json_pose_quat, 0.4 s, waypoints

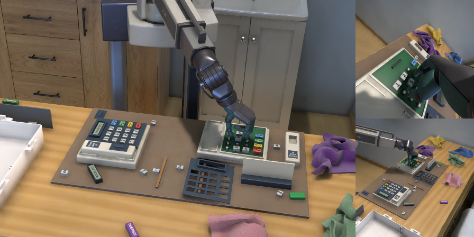R 622 204 64, 0 -8 -100, 21 97 -8, 16, tips 15 23 122, 15 72 123, 7 36 86, -8 30 76, -18 32 68. Base. Camera 1986 -190 1025, -83 12 -54, 12 99 3
{"arm": {"position": [0.622, 0.204, 0.064], "rotation": [0.006, 0.105, 0.994, -0.040], "gripper": 0.016, "thumb": [0.015, 0.023, 0.122], "index": [0.015, 0.072, 0.123], "middle": [0.007, 0.036, 0.086], "ring": [-0.008, 0.030, 0.076], "little": [-0.018, 0.032, 0.068]}, "base": [0.000, 0.000, 0.000]}

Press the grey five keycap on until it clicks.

{"arm": {"position": [0.622, 0.181, 0.076], "rotation": [-0.003, 0.105, 0.992, -0.071], "gripper": 0.012, "thumb": [0.015, 0.026, 0.122], "index": [0.015, 0.071, 0.123], "middle": [0.007, 0.037, 0.086], "ring": [-0.009, 0.032, 0.078], "little": [-0.018, 0.032, 0.071]}}
